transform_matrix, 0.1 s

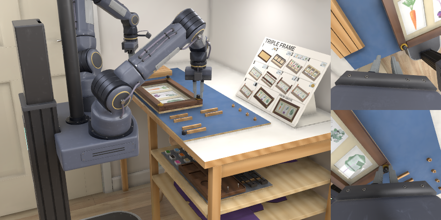R 503 45 62, 0 0 -100, 87 -50 0, 16. L 341 451 121, 0 0 -100, -50 -87 0, 29. Camera -257 -1450 653, 35 86 -37, 92 -38 -3
right matrix: 0.498 0.867 0.000 0.503 0.867 -0.498 0.002 0.045 0.002 -0.001 -1.000 0.062; gripper: 0.016
left matrix: 0.865 -0.501 -0.001 0.341 -0.501 -0.865 0.000 0.451 -0.001 0.001 -1.000 0.121; gripper: 0.029

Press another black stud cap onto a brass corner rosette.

right matrix: 0.498 0.867 -0.001 0.503 0.867 -0.498 0.003 0.045 0.002 -0.002 -1.000 0.064; gripper: 0.029
left matrix: 0.865 -0.501 -0.001 0.341 -0.501 -0.865 0.001 0.451 -0.001 0.000 -1.000 0.121
